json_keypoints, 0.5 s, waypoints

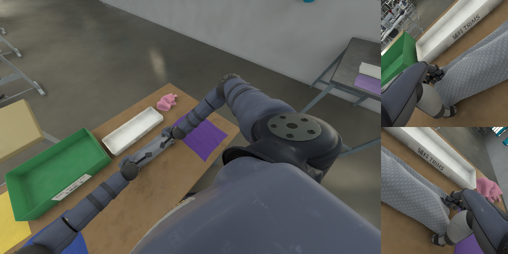R 501 -192 18, 2 1 -100, 100 9 2, 74, tips 15 2 125, 21 92 125, 4 92 125, -13 93 122, -28 94 107. L 486 53 17, 2 0 -100, -100 -9 -2, 66, tips 15 -6 124, 21 -87 126, 4 -88 125, -13 -88 122, -27 -90 109. Base. Head -40 56. Camera 105 -46 751, 43 -36 -83, -64 -77 0
{"right": {"points": [498.3, -192.5, 138.0, 454.2, -196.2, 16.9, 547.9, -187.5, 19.1], "thumb": [14.8, 2.4, 124.7], "index": [21.1, 91.6, 125.5], "middle": [4.1, 91.5, 125.3], "ring": [-12.8, 92.5, 121.7], "little": [-27.5, 93.8, 107.4]}, "left": {"points": [483.3, 52.9, 136.9, 443.3, 49.2, 15.9, 529.2, 56.9, 18.0], "thumb": [14.9, -6.4, 124.4], "index": [21.1, -87.4, 125.6], "middle": [3.9, -88.0, 125.3], "ring": [-12.6, -88.3, 121.8], "little": [-27.3, -90.0, 108.8]}, "base": [0.0, 0.0, 0.000], "head": [-0.695, 0.976]}

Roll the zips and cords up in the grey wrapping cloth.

{"right": {"points": [499.6, -191.7, 132.5, 460.6, -194.9, 11.5, 544.0, -187.1, 13.5], "thumb": [15.7, 13.2, 124.6], "index": [21.1, 85.3, 125.5], "middle": [4.1, 88.3, 125.3], "ring": [-12.8, 86.5, 121.7], "little": [-27.5, 88.8, 109.4]}, "left": {"points": [483.4, 52.8, 133.8, 448.9, 49.6, 12.9, 523.8, 56.3, 14.7], "thumb": [15.7, -17.3, 124.3], "index": [21.1, -82.1, 125.6], "middle": [3.9, -84.7, 125.3], "ring": [-12.6, -83.3, 121.8], "little": [-27.3, -85.0, 108.8]}}
